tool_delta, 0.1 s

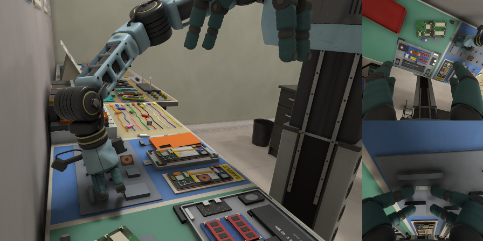R -125 352 496, 27 96 10, -36 0 93, 25, tips 19 -20 109, 19 20 109, -19 21 109, -19 -20 109. L 73 6 321, 0 100 0, -70 0 71, 112, tips 19 66 131, 19 -66 131, -19 -66 131, -19 66 131. Base. Camera 356, 2 32 95, 100 -7 0

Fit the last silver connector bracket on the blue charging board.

R501500501500500500501t500500500i500500500m500500500r500500500 L500500500500500500500 B500500500
